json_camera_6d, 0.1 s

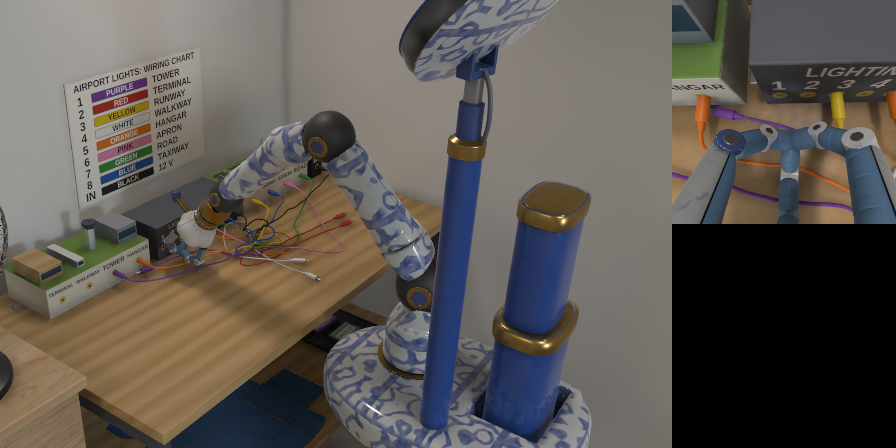R -369 64 1848, -55 49 67, 80 10 59, 2, tips 0 2 135, 7 10 134, -7 11 133. Base. Camera 960, 4 -89 -46
{"arm": {"position": [-0.369, 0.064, 1.848], "rotation": [-0.224, -0.865, 0.449, 0.805, 0.096, 0.586], "gripper": 0.002, "thumb": [0.000, 0.002, 0.135], "index": [0.007, 0.010, 0.134], "middle": [-0.007, 0.011, 0.133]}, "base": [0.000, 0.000, 0.000]}

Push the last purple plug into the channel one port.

{"arm": {"position": [-0.373, 0.066, 1.853], "rotation": [-0.227, -0.861, 0.455, 0.807, 0.095, 0.583], "gripper": 0.013, "thumb": [0.000, -0.015, 0.134], "index": [0.014, 0.011, 0.133], "middle": [-0.014, 0.012, 0.133]}, "base": [0.000, 0.000, -0.001]}
